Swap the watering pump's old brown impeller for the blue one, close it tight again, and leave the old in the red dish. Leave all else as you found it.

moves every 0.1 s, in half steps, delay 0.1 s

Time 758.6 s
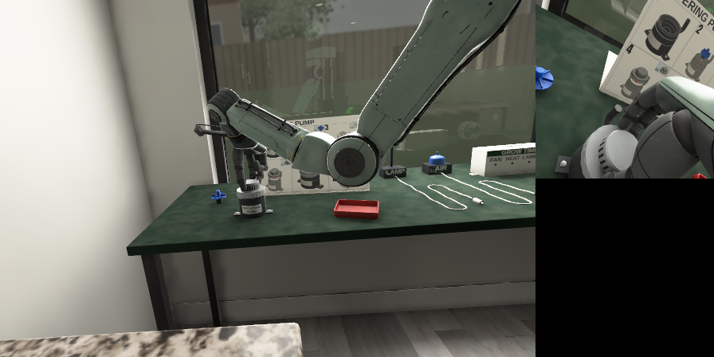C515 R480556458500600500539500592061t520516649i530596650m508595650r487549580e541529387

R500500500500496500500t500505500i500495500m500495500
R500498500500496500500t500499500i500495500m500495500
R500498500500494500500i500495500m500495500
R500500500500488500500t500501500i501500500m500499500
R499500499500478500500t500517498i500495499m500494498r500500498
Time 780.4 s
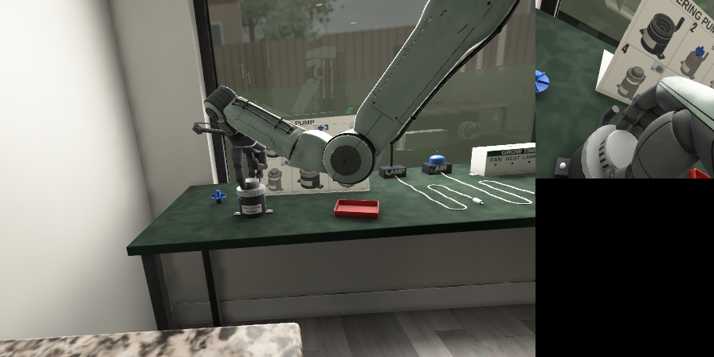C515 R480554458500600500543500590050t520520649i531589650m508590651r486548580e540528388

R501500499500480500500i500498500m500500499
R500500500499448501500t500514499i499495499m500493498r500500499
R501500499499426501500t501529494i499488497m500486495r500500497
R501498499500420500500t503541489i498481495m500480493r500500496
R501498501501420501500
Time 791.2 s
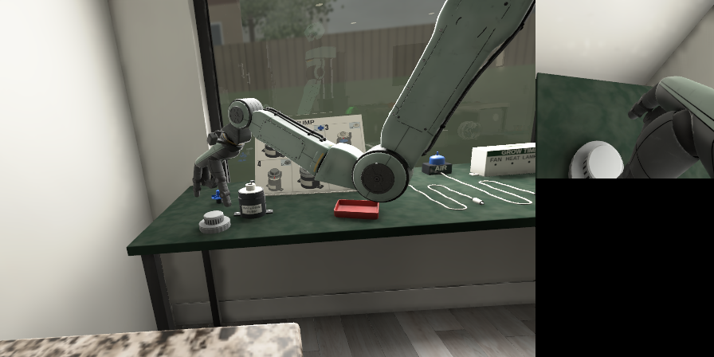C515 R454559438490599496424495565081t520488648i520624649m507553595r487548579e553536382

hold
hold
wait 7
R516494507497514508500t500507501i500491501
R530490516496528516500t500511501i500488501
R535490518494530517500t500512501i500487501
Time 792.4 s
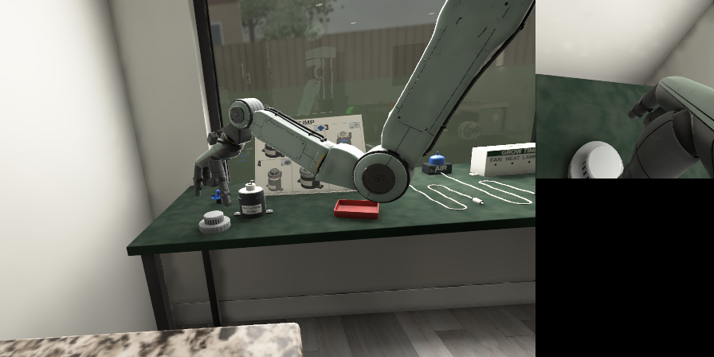C515 R455558439487599496427493568079t520489648i520622649m508552590r487548579e554537381

R535490518494530517500t500511500i500489500
R534490517493530516500t500511500i500489501
R534492517493530516500t500511500i500489500
R534490517494532517500t500511500i500490500
R534490517494532517500t500510500i500490500
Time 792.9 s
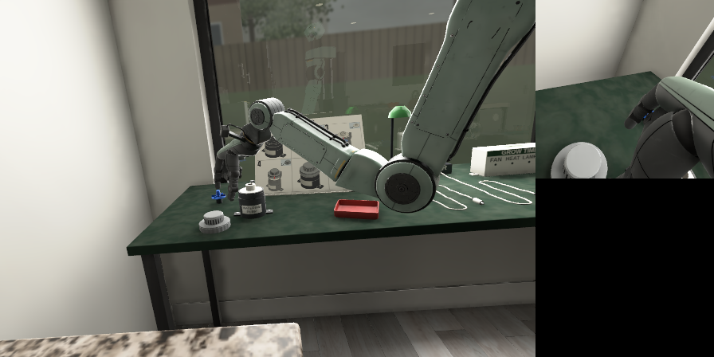C515 R464555444470595496452488587050t520508649i520602650m508552590r487548579e563541377

R532492516493530516500t500510500i500489500
R532492516493530516500t500510500i500490500
R532492516494530517500t500509500i500495500
R532490516494530517500t500499500
R534492514493530516500t500508498i501489498m500500498r500500499
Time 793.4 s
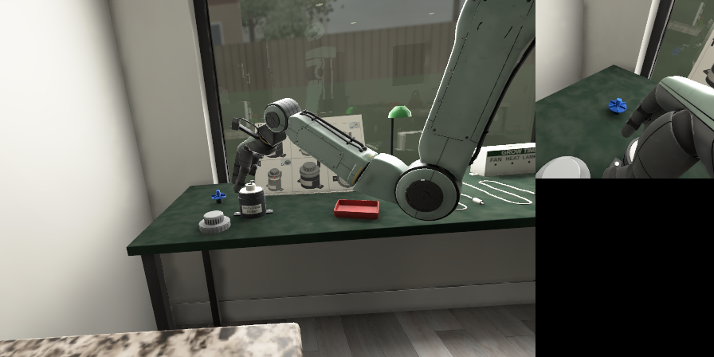C515 R472552448454589502481488598027t520523649i520587650m508552590r487548579e571544373

R532494516493530516500t500501500i500498500m499500500r500500501
R531494517494532517500t500501500
R531496517494532517500t501510498i501492498m500500499r500500499
R530502518493530516500t499501500i499502500m501500500r500501500
R524508518493528516500t499500500r500501500
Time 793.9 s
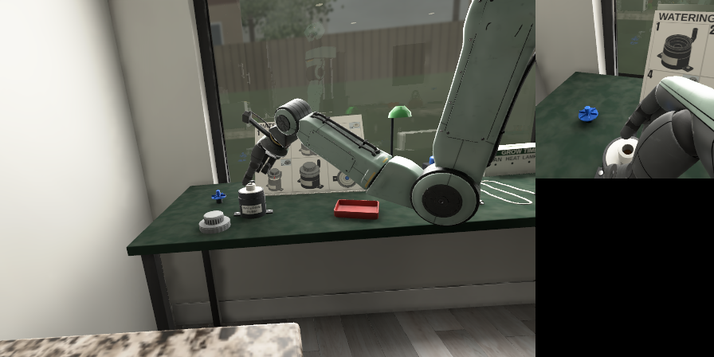C515 R481550453442581512513494599021t520527648i520582650m507552589r487548580e576545369

R511520517496524513500m500500501r500500501
R497530514497516508500
R487530510
R486526506500502500500
R490514501
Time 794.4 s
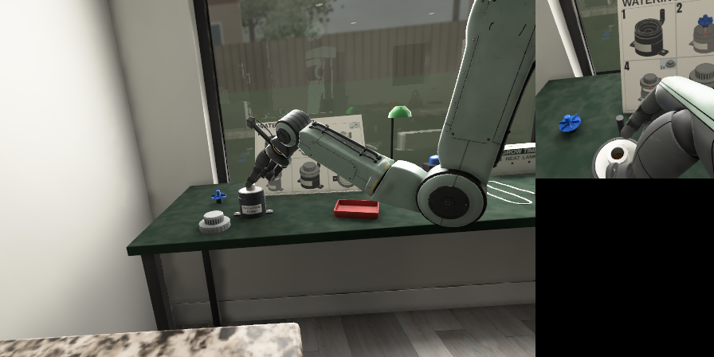C515 R483555458437575520531500595022t519528648i520585650m508552589r487549580e577545368

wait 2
R500500500
Rt500501500i500499500
Rt500504500i500496500
hold
Rt500504500i500495500
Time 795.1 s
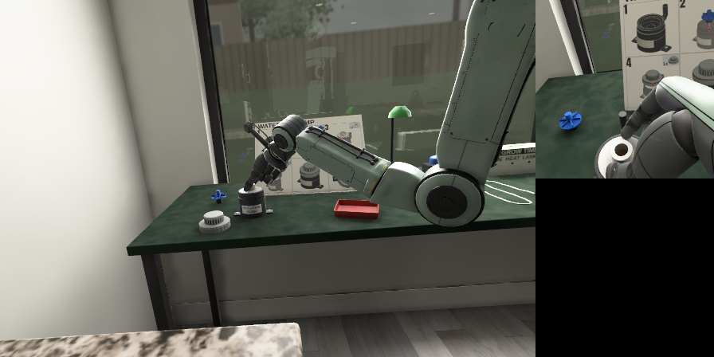C515 R482557458437575520531500595020t519529648i520584650m508552589r487549580e577545368

Rt500503500i500495500
Rt500503500i500495500
Rt500503500i501495500
Rt500499500i500499500
Rt501504499i501495498m500500499r500500499
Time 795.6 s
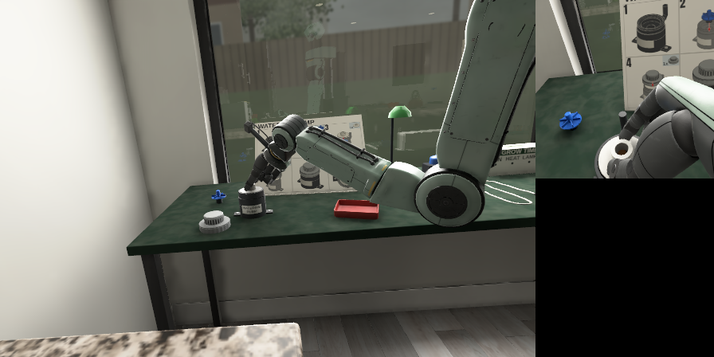C515 R482557458437575520531500595013t519533649i520578650m508552589r487549580e577545368

Rt501509498i501490497m500500496r500500496
R500498500t501513497i502488497
R500488500m500500496r500500496
R503474500500502500500m500500496r500500497
R516464496500508500500t501512497m500500496r500500497
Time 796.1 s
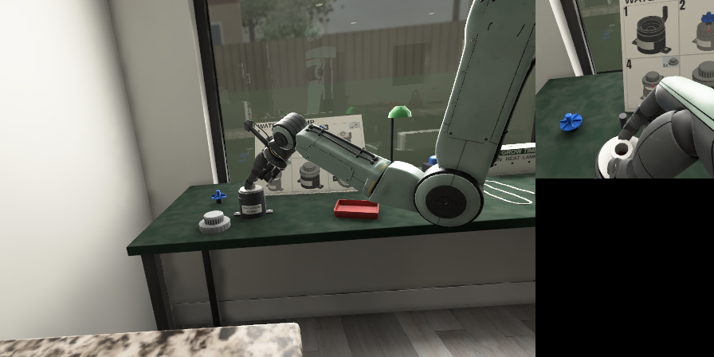C515 R482555458437575520531500595012t519533648i521576650m508552585r487549575e576545368

R530464490500516500500m500500496r500500497
R548480483500524500500m500500496r500501497
R564500479500532500500
R571512478500536500500m500500497r500501497
R569518479500536500500
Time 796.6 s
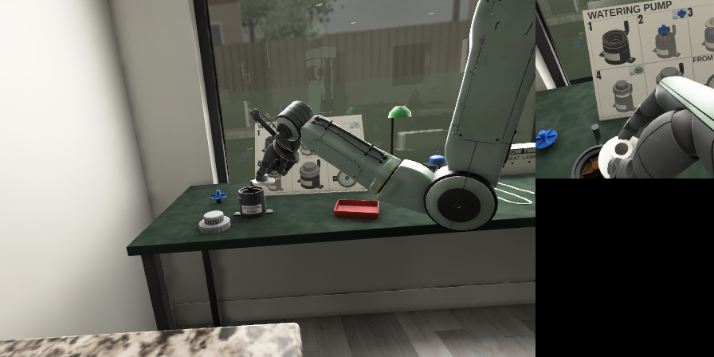C515 R494550454443575533551500586012t519534648i521577650m508552579r487550571e579546366

R568526480499536499500m500501498r500501497
R564534482499536499500
R554544483500536500500
R544556485499534499500
R527566490499526499500
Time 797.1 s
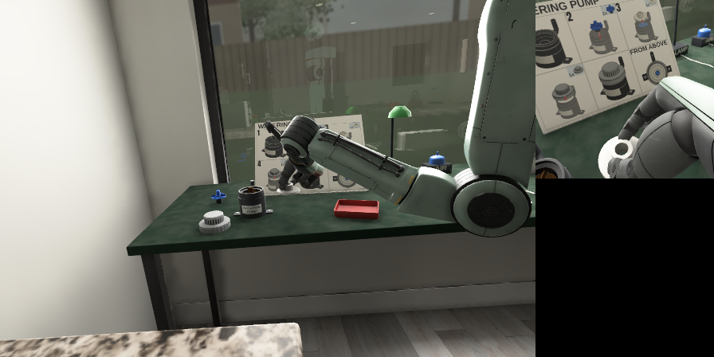C515 R511559450457575550576501565012t519534648i521577650m508553577r486551568e586547360

R513570496500518497500
R506556497
R503538500500502500500
R503526500
R501518499t502512498m500501499r500501500
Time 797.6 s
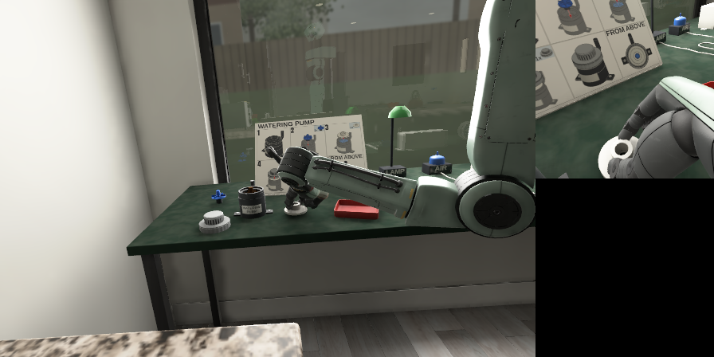C515 R514574449463575555583500556012t519534648i521577650m508553576r486551568e588547359

R500510500
hold
hold
hold
Rt501506499i501494499
Rt500500499i500499500
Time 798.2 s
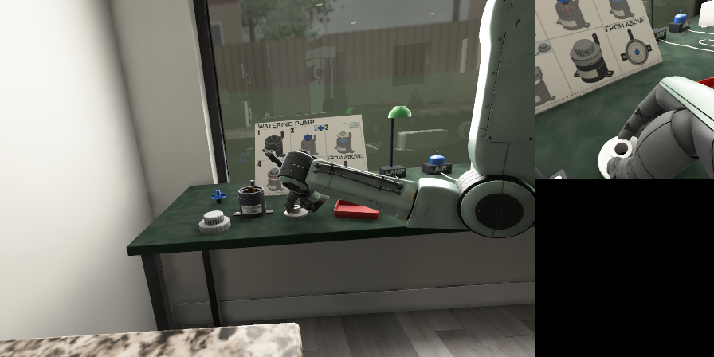C515 R515576449463575555583500556013t520534649i521577650m508554576r486552568e588547359

Rt500499500i500501500
hold
Rt500499500i500501499
Ri500501500
Rt500497500i499503500
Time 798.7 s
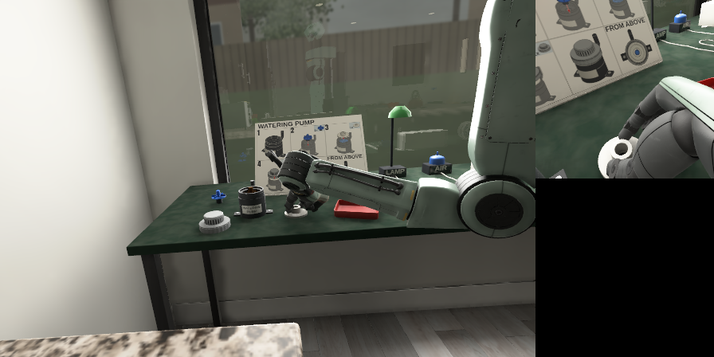C515 R515576449463575555583500556016t520532649i521579650m508554576r486552568e588547359

Rt500498500
R500494500t500499500m500499505r500498504
R500484500m500499507r500497507
R499468499m500500507r500497508
R497450500m500500503r500499507
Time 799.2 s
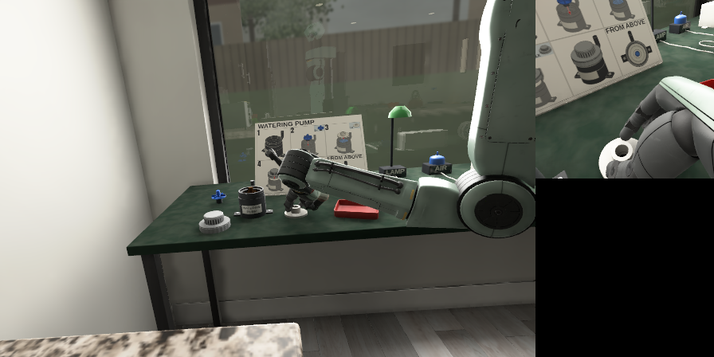C515 R514574449463575555583500556019t520530649i520582650m508553580r487549571e588547359

R487434504499494499500m500500503r500500505
R473426510499482499500
R456432515499472499500m500500503r500500502
R439448518499466499500m499500503
R428464521500464500500
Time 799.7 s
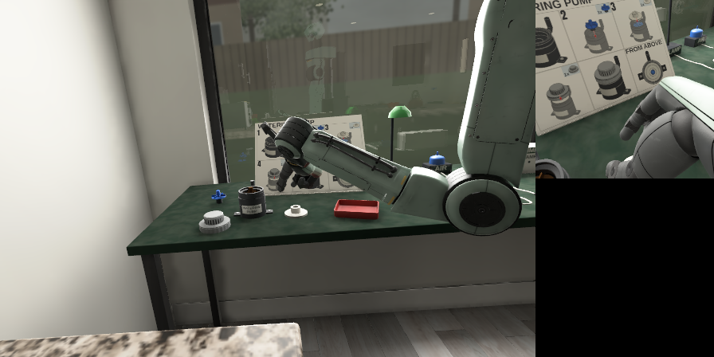C515 R508557450457576549575500566019t520530649i520582650m508553585r487548579e583546362

R424476522500464500500m500500502
R421488522499464499500m500500502
R419500524499464499500m500500502
R435516520500470500500
R463532511501482501500
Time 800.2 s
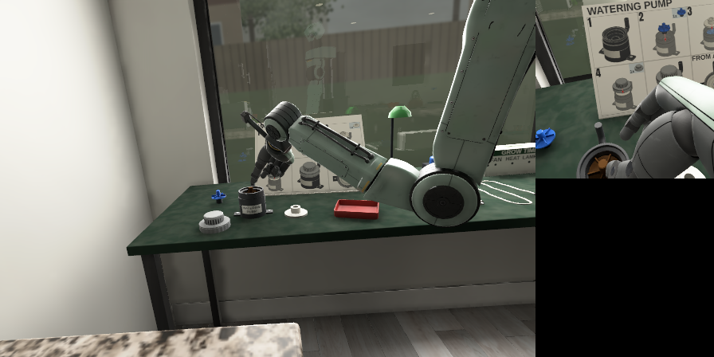C515 R487551456445578531549500587019t520530649i520582650m508553588r487548580e573545369

R486536503501492501500m500500501
R497534500
R500524500
R500512500499500501500
hold
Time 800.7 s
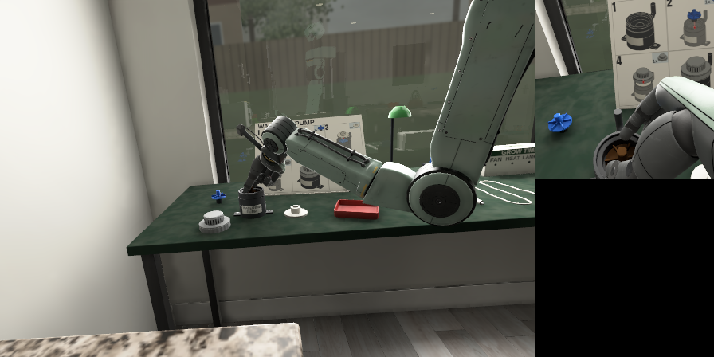C515 R481559458442577526541500591018t520530649i520582650m508553589r487548580e574545369

hold
R503500497
R506500497
hold
hold
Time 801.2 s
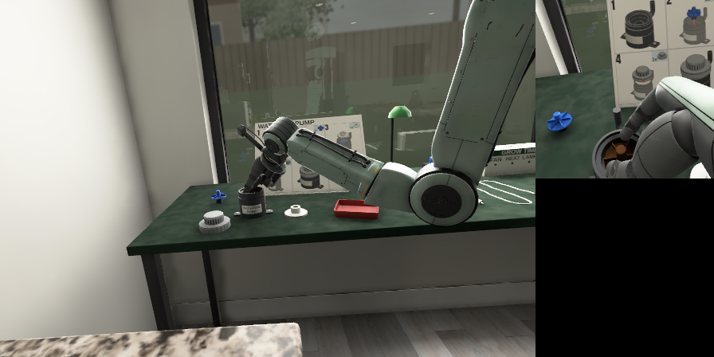C515 R482559457442577526541501591018t520530649i520582650m508553589r487548580e574545369

hold
Rt500503500i500496500
Rt500505500i500495500
Ri501494500
Rt500504500i501494500
Rt500504500i501495500
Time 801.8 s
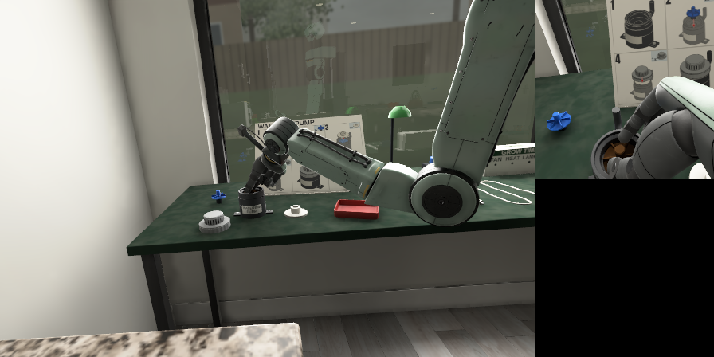C515 R482559457442577526541501591011t520535649i521577650m508553590r487548580e574545369

Ri500495500
Rt499504500i500495500
Rt499504500i500495500
Rt500504500i501494500
Rt500501499i500498499
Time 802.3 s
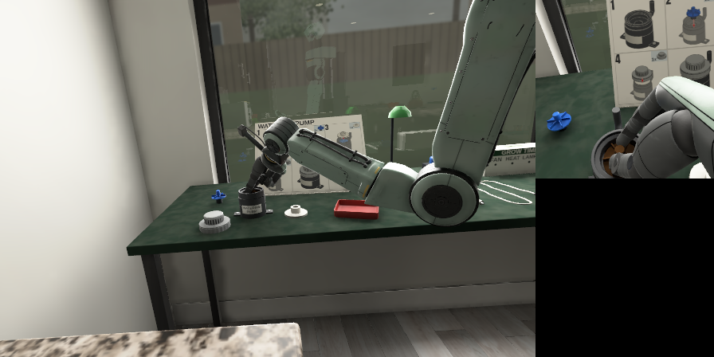C515 R482559457442577526541501591003t519540649i521570651m508553590r487548580e574545369

Rt501504499i501495498m500500499r500500499
Rt501509497i501492496m500499496r500500496
Rt501511497i502490497
Rm500500496r500500496
R500490500m500500496r500500497
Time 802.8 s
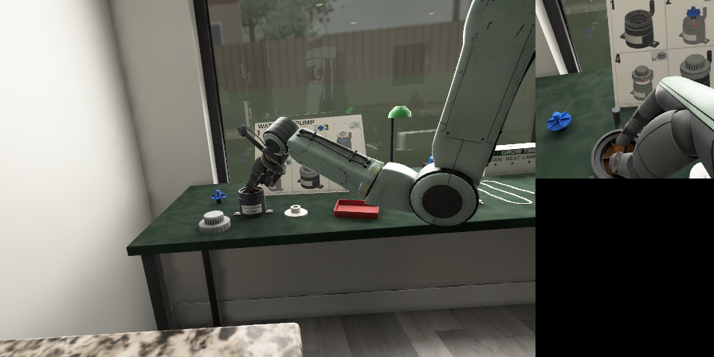C515 R482559457442577526541501591001t519540648i522568650m508552586r487548576e574545369

R500476500m500500496r500500497
R499460501m500500496r500501497
R499448501m500500496r500501497
R513440499500496500500
R540436494500488500500m500500497r500501497
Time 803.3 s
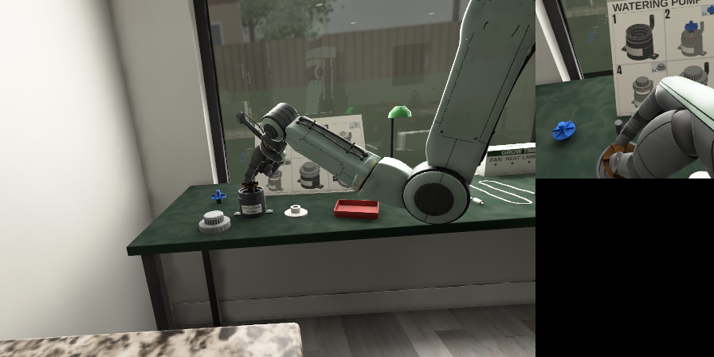C515 R482550457442577525541501591001t519540648i522568650m508552580r487549571e572544370

R569454490500484500500
R591484486500482500500t502510497m500501497r500501498
R600506485500480500500r500501498
R603512485500480500500
R598514485500480500500
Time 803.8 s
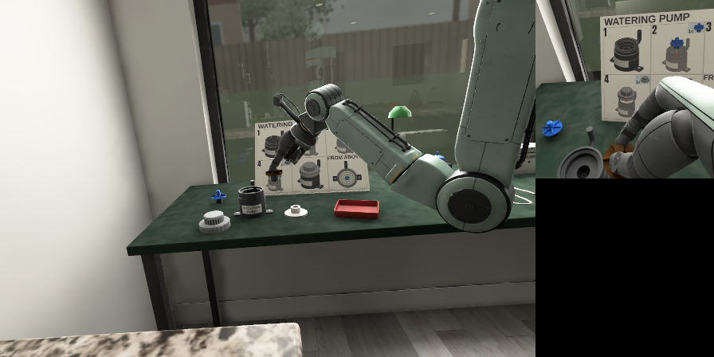C515 R504543453438577515525501597001t520541648i522568650m508553576r486551568e585546364

R591514486500482500500
R585514486500484500500
R579512486500486500500
R575512487501486499500
R572512490501486499500
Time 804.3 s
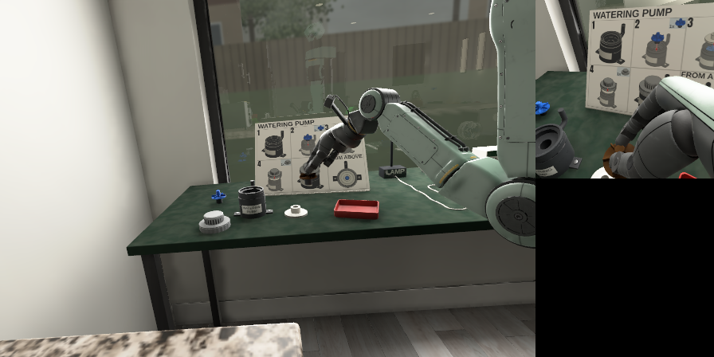C515 R526546449436577506510501600001t520541648i522568650m508553576r486551567e596546347

R569512490499486499500
R571510489499488499500
R571512489500488500500
R569516487500486500500
R568520489499484499500
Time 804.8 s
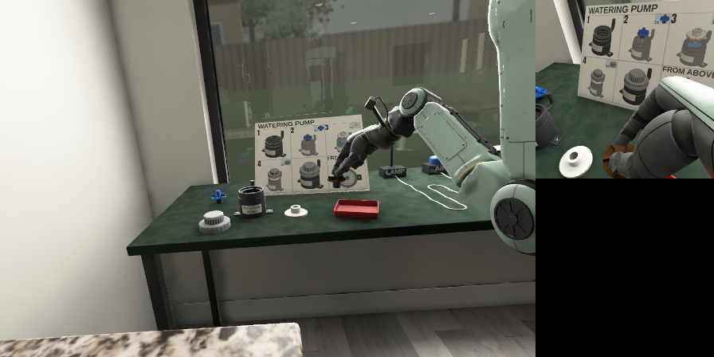C515 R548550445436577497496500600001t520541648i522568650m508553576r486551567e591545338

R562532492499486499500
R552548493499490499500
R531544494499494499500
R511520497
hold
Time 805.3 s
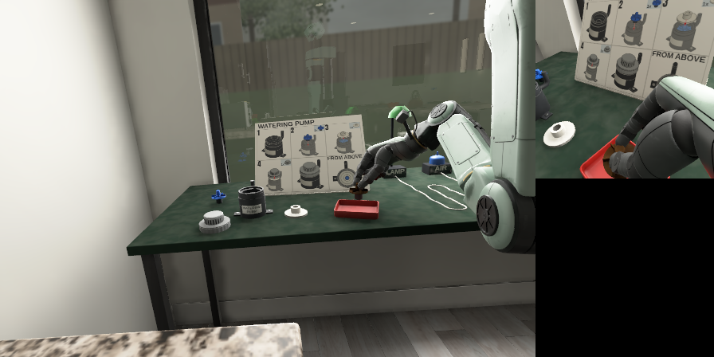C515 R561559442437577491486500599001t520541648i522568650m508553576r486551567e585545338

R500500500
hold
R497512503
R493532504
R493538504
R496530501
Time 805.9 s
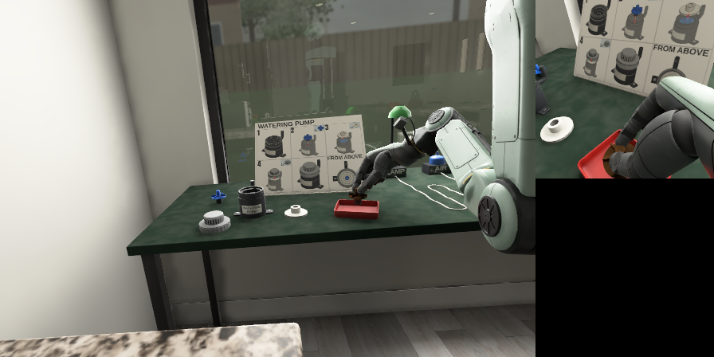C515 R560564443437577491486501599001t520541648i522568650m508553576r486551567e585544338

R500522500
R501516499
R500510500
R500504500
hold
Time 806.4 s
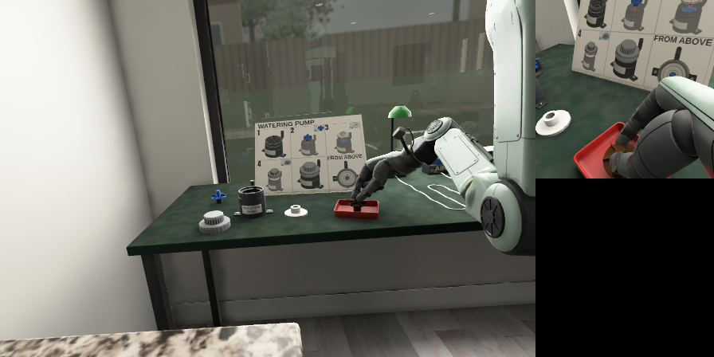C515 R560568443437577491486500599001t520541648i522568650m508553576r486551567e585544336

hold
Rt502506499i501493498
Rt500502500i500498500
Rt500499500i500501500
hold
Rt500499499i500501499
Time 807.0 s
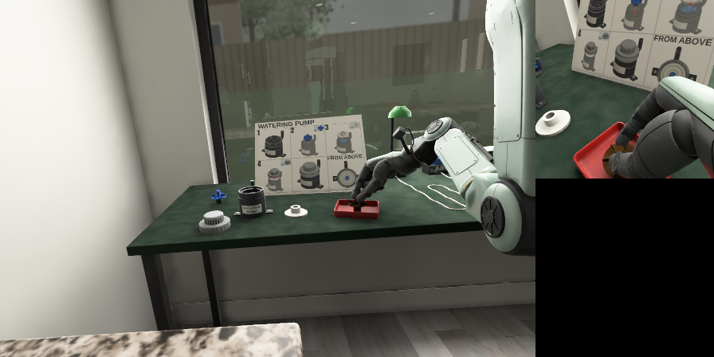C515 R560568443437577491486500599003t520539649i522569651m508553576r486551567e585544336

hold
Rt500497500i500503500
Rt500493500i499509500m500498503r500499504
Rt500492500i498510500m500499509r500499506
Rt500495500m500501507r500499506
